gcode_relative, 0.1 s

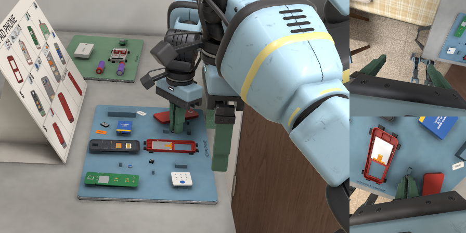R 409 -223 820, -1 -1 -100, 65 -76 0, 6. L 381 300 1076, 0 0 -100, 0 -100 0, 110. Base. Camera 479 1017 1467, -5 -89 -45, -100 2 6

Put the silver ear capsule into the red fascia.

T1 G91 G1 X0.0 Y0.0 Z2.0 A0.0 B0.0 C0.0 S6.6
